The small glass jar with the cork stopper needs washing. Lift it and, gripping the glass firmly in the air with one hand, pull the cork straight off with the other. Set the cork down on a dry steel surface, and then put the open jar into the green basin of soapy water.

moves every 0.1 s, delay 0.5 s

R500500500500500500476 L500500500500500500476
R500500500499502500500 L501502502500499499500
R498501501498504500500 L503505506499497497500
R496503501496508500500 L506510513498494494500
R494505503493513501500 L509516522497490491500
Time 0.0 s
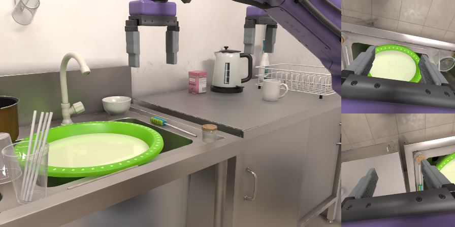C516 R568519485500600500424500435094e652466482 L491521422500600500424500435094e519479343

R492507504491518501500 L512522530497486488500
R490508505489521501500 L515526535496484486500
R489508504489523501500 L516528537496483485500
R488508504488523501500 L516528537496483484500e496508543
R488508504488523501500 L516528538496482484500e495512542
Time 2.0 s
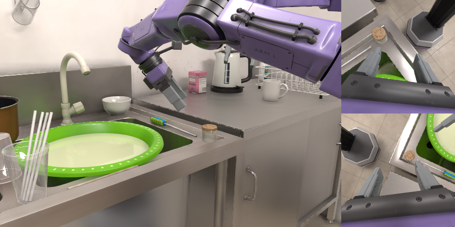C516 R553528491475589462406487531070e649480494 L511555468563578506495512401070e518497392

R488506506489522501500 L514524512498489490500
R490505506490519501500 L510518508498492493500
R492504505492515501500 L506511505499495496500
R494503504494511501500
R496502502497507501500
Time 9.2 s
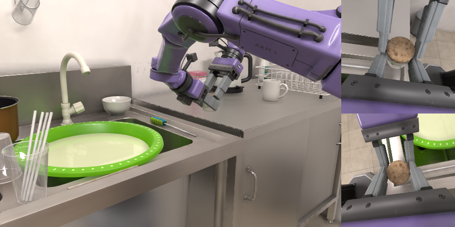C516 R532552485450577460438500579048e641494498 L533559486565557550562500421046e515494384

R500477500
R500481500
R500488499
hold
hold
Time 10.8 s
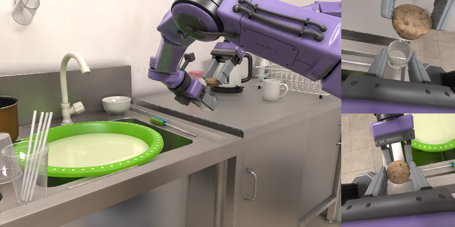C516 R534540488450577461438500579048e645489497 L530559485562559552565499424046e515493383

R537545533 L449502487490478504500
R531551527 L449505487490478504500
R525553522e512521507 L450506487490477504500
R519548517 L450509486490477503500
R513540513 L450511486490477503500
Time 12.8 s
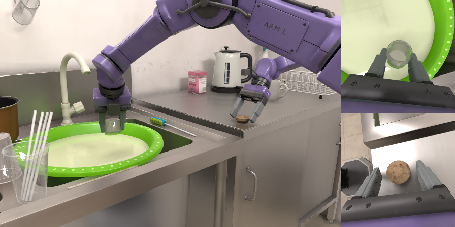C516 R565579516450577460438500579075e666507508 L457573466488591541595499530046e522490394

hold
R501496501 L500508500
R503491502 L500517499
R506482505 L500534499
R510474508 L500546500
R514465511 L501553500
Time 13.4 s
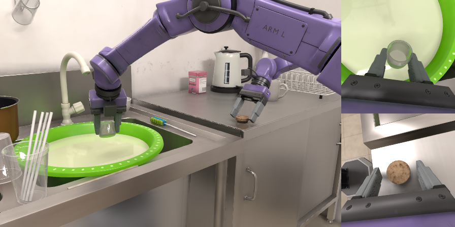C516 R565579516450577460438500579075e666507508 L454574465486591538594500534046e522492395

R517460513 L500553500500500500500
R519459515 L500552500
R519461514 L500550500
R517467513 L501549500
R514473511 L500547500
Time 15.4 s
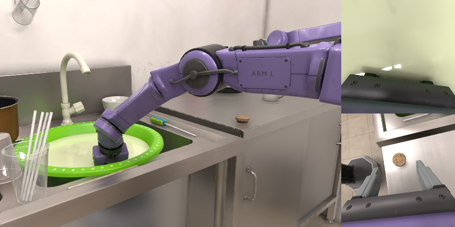C516 R577554525450577460438500579075e677499506 L454614465486591538594500534047e519521399

hold
hold
hold
hold
L501500500
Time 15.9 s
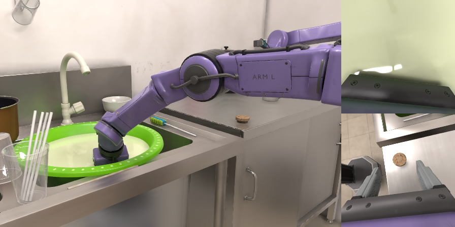C516 R577554525450577460438500579075e677499506 L454616465486591539594500534047e519524399

L500500501500500500528
hold
L500500500
hold
L501497499
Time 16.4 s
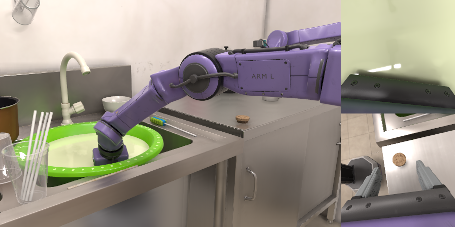C516 R577554525450577460438500579075e677499506 L454616465486591538594500534047e519523399

L500491498
L501479496
L502464494
L503450493
L505441493
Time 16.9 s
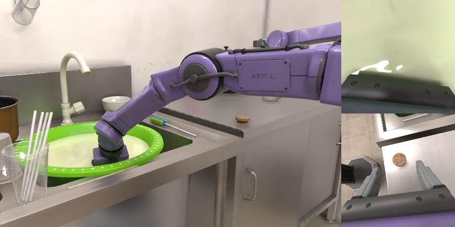C516 R577554525450577460438500579075e677499506 L454616465486591538594500534075e519523399

L505436494
L505434496
L505433498
L506434498
L506438499
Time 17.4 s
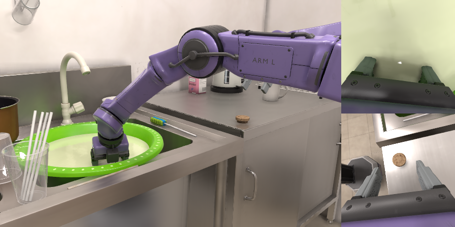C516 R577554525450577460438500579075e677499506 L455604464486591538594500534075e518512398

L505446499
L504457499
L502470499
L501481500
hold
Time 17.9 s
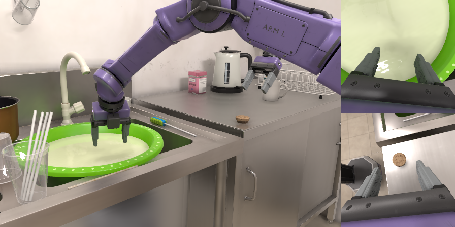C516 R577554525450577460438500579075e677499506 L457582462486591538594500534075e522492395

hold
hold
hold
hold
hold
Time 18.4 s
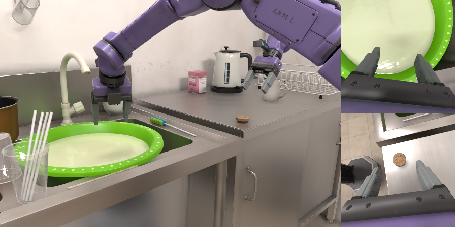C516 R577554525450577460438500579075e677499506 L458565462486591538594500534075e526482392

hold
hold
hold
hold
hold
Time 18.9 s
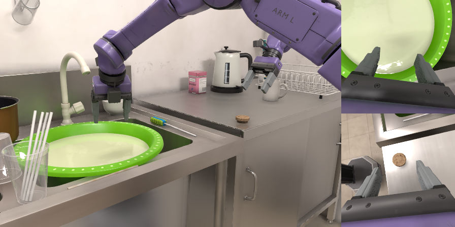C516 R577554525450577460438500579075e677499506 L458564462486591538594500534075e526482392

hold
hold
hold
hold
hold
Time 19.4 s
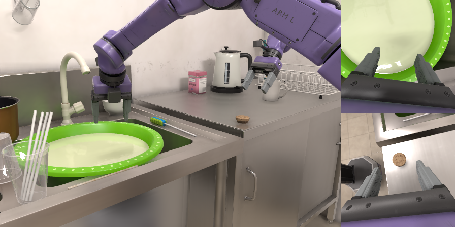C516 R577554525450577460438500579075e677499506 L458564462486591538594500534075e526482392

hold
hold
hold
hold
hold
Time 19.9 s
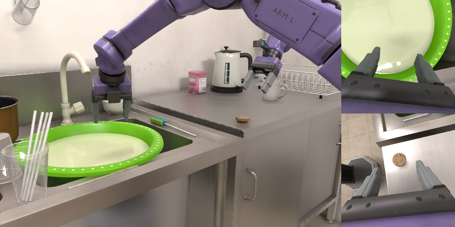C516 R577554525450577460438500579075e677499506 L458564462486591538594500534075e526482392

hold
hold
hold
hold
hold
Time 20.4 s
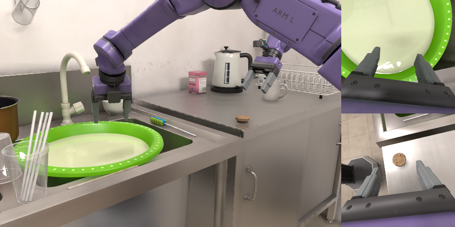C516 R577554525450577460438500579075e677499506 L458564462486591538594500534075e526482392

done
